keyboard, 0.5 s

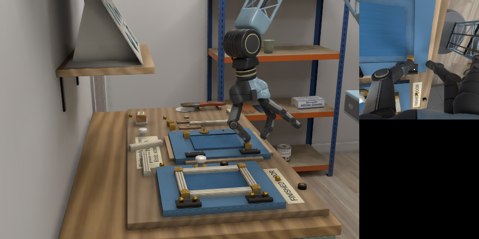R 220 427 1217, 17 99 2, 98 -17 12, 29, tips 0 -25 174, 30 125 157, 0 28 178, -30 125 157. Base. Camera 507, 0 30 95, 100 1 0

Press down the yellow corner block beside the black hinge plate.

> a18 r45 w18 i2 e11 j1 z12 thumb 0 12 -3
